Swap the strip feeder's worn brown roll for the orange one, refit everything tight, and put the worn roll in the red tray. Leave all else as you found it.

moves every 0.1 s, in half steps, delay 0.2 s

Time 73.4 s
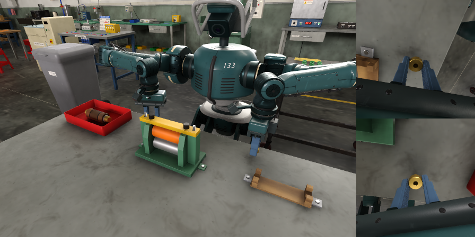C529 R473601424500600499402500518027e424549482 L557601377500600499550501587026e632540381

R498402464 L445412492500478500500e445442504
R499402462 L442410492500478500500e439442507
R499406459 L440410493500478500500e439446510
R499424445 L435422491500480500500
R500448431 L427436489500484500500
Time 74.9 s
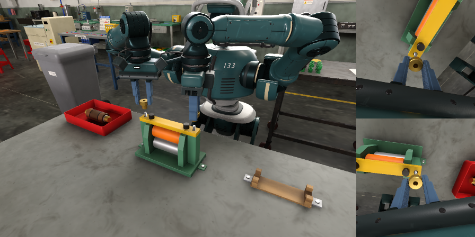C529 R473567392500600499402500518027e443534458 L509567371500600500525500597026e584520383

R500506500e499496503 L503504501
R498510501 L503510501
R498516501 L503516501
R499520503 L503520501
R500522500 L502520499
R500518500 L500518500
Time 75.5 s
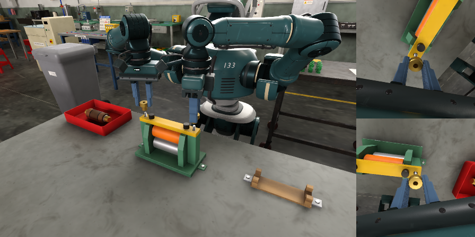C529 R472570392500600499402500518027e442535459 L510570371500600500525500597026e585520382

R500516500 L500514500
R500510500 L502512499
hold
L502502499
hold
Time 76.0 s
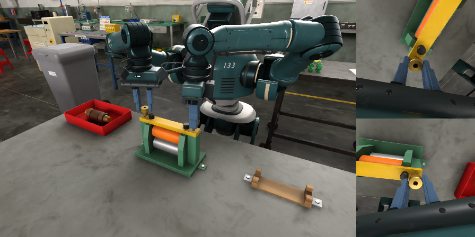C529 R473573392500600499402500518027e441536459 L509574371499600500525501597026e585521382

hold
R497506499500550500500 L502500499499550498500
R498504501500600500500 L502500499499598498500
R498504501500622500500e505480509 L502500499499622498500
R498504501500624500500 L501500497498624501500
R498504501502626499500 L501500497498624501500e497520488
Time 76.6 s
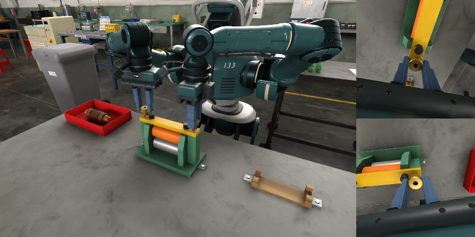C529 R473573392500600499419500559027e442534460 L509574371500600500564500577026e584525379

R498504501502626499500 L499500498498624501500
R498504501500624500500e508478509 L499500498498624501500
R498504501500624500500 L499500498498624501500
R498504501500626500500 L499500498498624501500
R498504501500624500500e510476510 L499500498499622503500
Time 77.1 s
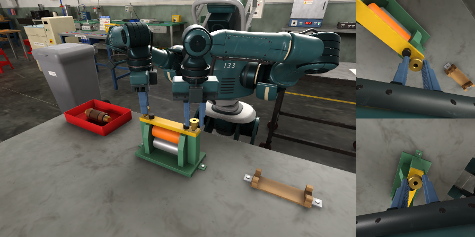C529 R473573392500600499518501598027e444529461 L509574371500600500597500475026e583531376

R499504503502624499500 L500500500499622503500
R499504503502624499500 L500500500499624503500
R499504503502624499500e517474509 L498500501499624503500e499514494
R499504503502626499500 L498500501499624503500
R499504503502624499500 L500502500500622500500
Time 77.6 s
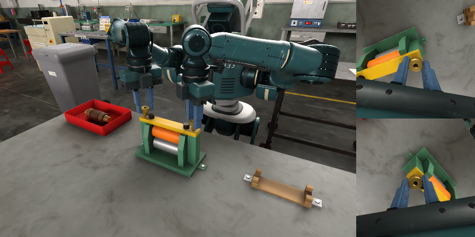C529 R473573392500600499596500527027e447522464 L509574371500600500519500402026e583536373

R499504503502624499500 L500502500500622500500
R499504503502624499500e525472507 L501502502498624501500e503498501
R501504502502626499500 L501502502498624501500
R501504502502626499500 L501502502500624500500e502502499
R501504502502624499500 L501500502500624500500e501494502
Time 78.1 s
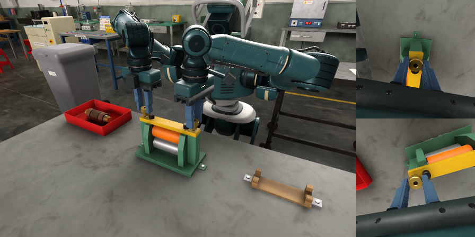C529 R472573392500600499566499425027e453515465 L509574371500600499420499440026e582538373

R501504502502624499500e515486503 L501502502500624500500
R501504502502624499500e502500499 L501502502500622500500
R500504500502624499500 L503502501500622500500e503498501
R500504500502616499500 L503502501500616500500
R500504500500574500500 L503500501500574500500
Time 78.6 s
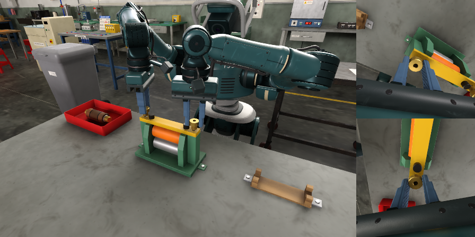C529 R472573392500600499461499408027e457512466 L509574371500600500411500545026e582539372

R500504500500522500510 L503500501500520500510e503498501
R500502500500456500500 L500500500500456500500
R500498500500406500500 L499496498502406499500
R500496500500382500500 L497496499502380499500e502478508
R500498500500378500500 L498498501500376500500
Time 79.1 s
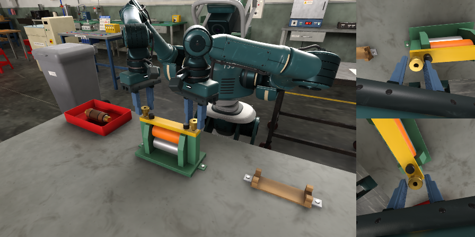C529 R473574392500600499443499418037e457512466 L510574371500600499422500563036e583537373

R500500500500376500500 L501500502500376500500
R500502500500376500500 L500500500500378500500
R500500500500376500500 L500500500500378500500e504478511
R500500500498378501500 L500500500500378500500
R500500500498378501500 L500500500501376502500
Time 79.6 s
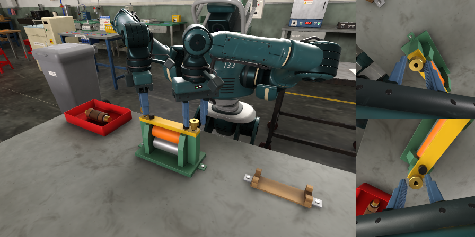C529 R472573392500600500549500413037e449520464 L509573371500600499409500458036e584532375

R500500500500376500500e485520495 L500500500503376501500e503476512
R500500500500378500500 L500500500502378499500
R500500500500378500500 L500498500500376500500
R500502500500376500500 L498500501500376500500
R500500500500376500500e490520494 L500500500502376499500e499474519
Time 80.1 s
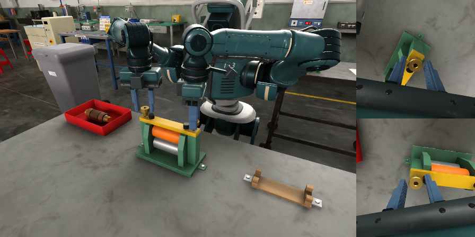C529 R472573392500600499600500505037e445526462 L509573371500600500498500400036e584526379

R500500500500376500500 L500500500502378499500
R500500500500378500500 L500498500500378500500
R500502500500378500500 L500500500500378500500
R500500500500376500500e494518494 L500500500502376499500e495472524
R501500502500376500500 L500500500502376499500
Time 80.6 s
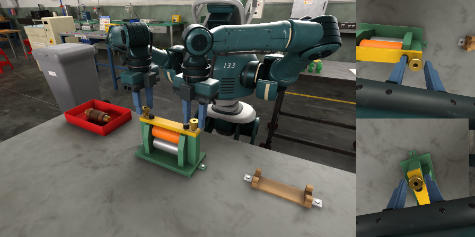C529 R472574392500600499539500592037e442532460 L509573371499600500589500455036e584520383

R500500500500378500500 L500498500500378500500
R500500500498378501500 L500500500502378499500
R500500500498378501500e496514493 L500500500502378499500
R500500500501376502500 L500500500502376499500e494484517
R500500500501384502463 L500500500502386499464
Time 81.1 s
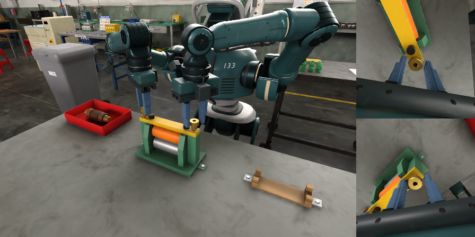C529 R473573392500600499434501575037e441537459 L509573371500600500579500561036e583513390

R502502499500426500500 L500500500502426499500
hold
R498500501500496500500
R498500501500508500500 L500500500500508500500
R500500500500550500500 L500500500498550501500
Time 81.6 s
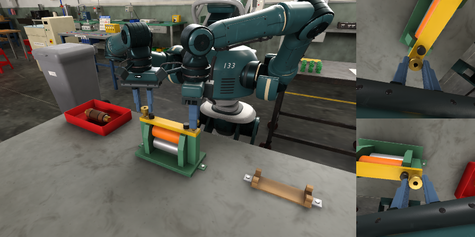C529 R473574392500600499402500518027e440539458 L509573371500600500525500597026e582511392

R500500500500596500500e504482507 L500500500498596501500
R498500501500620500500 L500500500498618501500
R498500501500622500500 L500500500498622501500
R498500501500622500500 L500500500498624501500
R498500501500624500500e505480509 L500500500498622501500
